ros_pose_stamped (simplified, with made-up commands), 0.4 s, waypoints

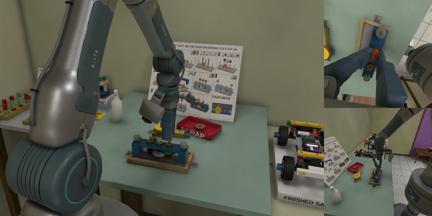R 417 -236 111, -4 1 -100, -93 36 5, 15. Base. Camera -412 -162 579, 91 -6 -40, -7 -100 0
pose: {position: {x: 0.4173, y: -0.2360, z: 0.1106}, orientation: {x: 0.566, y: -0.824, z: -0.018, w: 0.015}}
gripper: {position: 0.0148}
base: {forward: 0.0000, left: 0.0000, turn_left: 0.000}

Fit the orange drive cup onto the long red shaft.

pose: {position: {x: 0.4171, y: -0.2358, z: 0.1058}, orientation: {x: 0.566, y: -0.824, z: -0.018, w: 0.015}}
gripper: {position: 0.0078}
base: {forward: 0.0000, left: -0.0002, turn_left: 0.000}
